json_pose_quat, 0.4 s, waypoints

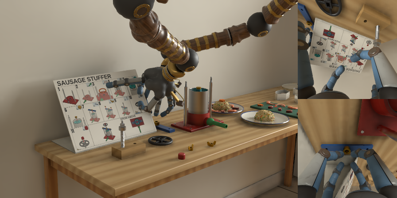R 749 -46 74, 4 27 -96, -61 77 19, 37, tips 0 -28 179, 29 0 179, 0 29 179, -29 0 179. L 621 225 206, 79 -2 -61, -52 51 -68, 32, tips 0 26 163, 146 0 157, 0 -25 162, -146 0 157. Base. Camera -421 1427 591, 62 -75 -24, -77 -64 0
{"right": {"position": [0.749, -0.046, 0.074], "rotation": [0.064, -0.314, 0.939, 0.123], "gripper": 0.037, "thumb": [0.000, -0.028, 0.179], "index": [0.029, 0.000, 0.179], "middle": [0.000, 0.029, 0.179], "ring": [-0.029, 0.000, 0.179]}, "left": {"position": [0.621, 0.225, 0.206], "rotation": [0.378, -0.438, 0.784, -0.226], "gripper": 0.032, "thumb": [0.000, 0.026, 0.163], "index": [0.146, 0.000, 0.157], "middle": [0.000, -0.025, 0.162], "ring": [-0.146, 0.000, 0.157]}, "base": [0.000, 0.000, 0.000]}

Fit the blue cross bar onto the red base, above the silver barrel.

{"right": {"position": [0.752, -0.046, 0.066], "rotation": [0.068, -0.314, 0.939, 0.123]}, "left": {"position": [0.621, 0.224, 0.207], "rotation": [0.378, -0.438, 0.784, -0.225], "thumb": [0.000, 0.026, 0.162]}}
